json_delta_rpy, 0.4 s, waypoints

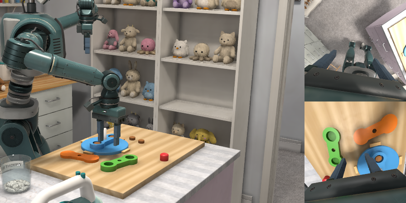R 307 -511 87, -1 1 -100, -72 69 1, 57. L 263 118 316, 0 0 -100, 0 -100 0, 110. Base. Camera 166 -1948 585, 19 95 -24, 98 -19 3

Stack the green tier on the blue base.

{"right": {"position": {"x": 28.3, "y": -66.4, "z": -21.2}, "rotation": {"roll": -0.6, "pitch": -0.1, "yaw": -11.3}, "grip": 0.53}, "base": {"forward": 0.2, "left": 0.1, "turn_left": 0.0}}
